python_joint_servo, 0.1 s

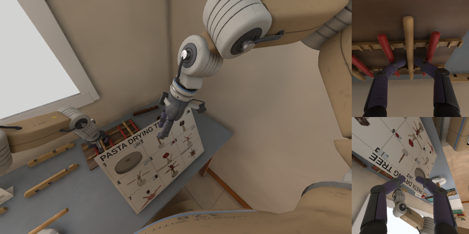R joints 123 23 -96 119 -58 18 30, 340 -48 315, 11 39 -91, -97 26 -1, 22, tips 0 -19 146, 0 19 147. L joints 83 13 -116 52 -54 -10 67, 567 273 30, 34 15 -93, -41 91 0, 20, tips 0 19 146, 0 -18 146. Torso joints 523. Base. Camera 98 -24 614, 67 -21 -72, -29 -96 0
right.servo_j([2.143, 0.406, -1.675, 2.072, -1.019, 0.309, 0.530])
right.gripper.move(0.022)
right.move_thumb(0.000, -0.019, 0.146)
right.move_index(0.000, 0.019, 0.147)
left.servo_j([1.447, 0.234, -2.026, 0.913, -0.946, -0.183, 1.177])
left.gripper.move(0.020)
left.move_thumb(0.000, 0.019, 0.146)
left.move_index(0.000, -0.018, 0.146)
torso.move(0.523)
base.move(0.000, 0.000, 0.000)

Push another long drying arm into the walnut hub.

right.gripper.move(0.020)
right.move_thumb(0.000, -0.018, 0.146)
right.move_index(0.000, 0.018, 0.146)
left.gripper.move(0.011)
left.move_thumb(0.000, 0.013, 0.146)
left.move_index(0.000, -0.014, 0.146)
